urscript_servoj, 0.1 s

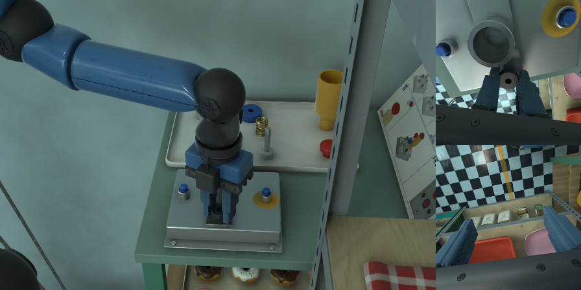R joints 20 -12 119 0 -107 -20, 341 -310 162, 0 0 -100, 0 100 0, 94. L joints -16 7 81 0 -88 -98, 461 109 62, 0 0 -100, 92 -40 0, 26. Torso joints 845. Base. Camera 518 -504 682, -7 78 -62, 100 9 -1
servoj([0.3482, -0.2034, 2.0743, 0.0002, -1.8708, -0.3478]) # right
rq_move(0) # right
servoj([-0.2741, 0.1188, 1.4177, -0.0023, -1.5377, -1.7089]) # left
rq_move(185) # left
set_torso([0.845])
set_base([0.000, 0.000, 0.0000])

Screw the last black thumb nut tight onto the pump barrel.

servoj([0.3505, -0.2042, 2.0748, 0.0009, -1.8701, -0.3501]) # right
servoj([-0.2780, 0.1157, 1.4240, -0.0030, -1.5398, -2.2109]) # left
rq_move(255) # left
set_base([0.000, 0.000, 0.0003])
